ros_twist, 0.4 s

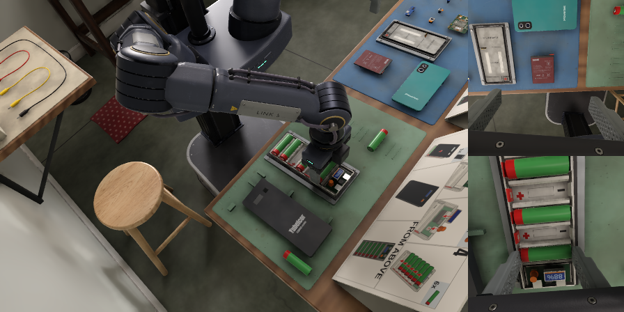R 537 -67 38, 0 0 -100, -13 99 0, 64. L 411 279 235, 0 0 -100, 0 -100 0, 110. Base. Camera 780 -364 742, -51 20 -84, 63 75 -20

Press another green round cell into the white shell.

right_twist: {linear: {x: 0.000, y: -0.001, z: 0.000}, angular: {x: 0.00, y: 0.01, z: 0.00}}
right_gripper: {position: 0.076}
left_twist: {linear: {x: -0.001, y: 0.000, z: 0.000}, angular: {x: 0.00, y: 0.00, z: 0.00}}
left_gripper: {position: 0.110}
cmd_vel: {linear: {x: 0.000, y: 0.000}, angular: {z: 0.000}}
